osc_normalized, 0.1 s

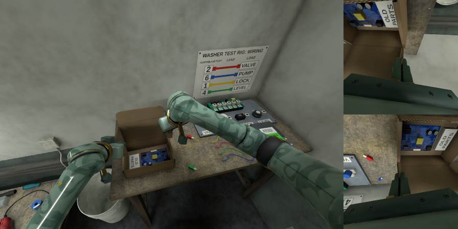R 520 -102 162, 40 10 -91, -27 96 -1, 2. L 513 116 139, 72 -19 -67, 27 96 2, 2. Base. Head -13 42. Camera 129 -19 615, 72 -17 -67, -23 -97 0

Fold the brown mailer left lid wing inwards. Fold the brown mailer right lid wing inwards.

[-0.023, 0.017, -0.013, 0.011, -0.060, -0.112, 1.00, -0.019, -0.019, -0.013, -0.009, -0.048, 0.100, 1.00, 0.000, 0.000, 0.000, 0.000, 0.000]
